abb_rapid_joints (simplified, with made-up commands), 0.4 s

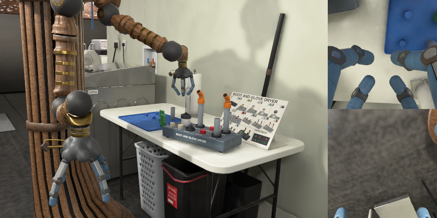R joints 5 -5 50 112 4 -109 -119, 301 -600 92, 0 0 -100, 42 91 0, 195, tips 0 -110 179, 109 0 179, 0 109 179, -109 0 179. L joints -21 65 99 114 -59 -89 -91, 493 571 245, 6 7 -100, -100 -6 -6, 43, tips 0 31 179, 31 0 179, 0 -31 179, -31 0 179. Torso joints 493. Base. Camera 720 -1440 547, -17 96 -20, 98 18 2
T_ROB_R: MoveAbsJ [5.2,-5.2,50.4,112.3,4.4,-108.9,-119.1], v10, fine, tool0;
T_ROB_R: g_MoveTo 195.4;
T_ROB_R: Set_thumb [0.0,-109.6,178.9];
T_ROB_R: Set_index [109.4,0.0,179.0];
T_ROB_R: Set_middle [0.0,109.4,179.0];
T_ROB_R: Set_ring [-109.4,0.0,179.0];
T_ROB_L: MoveAbsJ [-20.6,64.8,99.4,113.8,-59.4,-88.6,-91.2], v10, fine, tool0;
T_ROB_L: g_MoveTo 42.9;
T_ROB_L: Set_thumb [0.0,31.4,178.7];
T_ROB_L: Set_index [31.2,0.0,178.6];
T_ROB_L: Set_middle [0.3,-31.1,178.7];
T_ROB_L: Set_ring [-31.0,-0.2,178.5];
Set_torso [492.5];
Set_base [0.0,0.0,0.0];

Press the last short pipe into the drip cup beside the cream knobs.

T_ROB_L: MoveAbsJ [-9.8,60.1,99.9,107.8,-53.9,-87.1,-98.8], v300, fine, tool0;
T_ROB_L: g_MoveTo 43.3;
T_ROB_L: Set_index [31.2,0.0,178.3];
T_ROB_L: Set_middle [0.3,-31.1,178.5];
T_ROB_L: Set_ring [-31.8,-0.2,178.6];
Set_base [0.1,0.1,0.0];
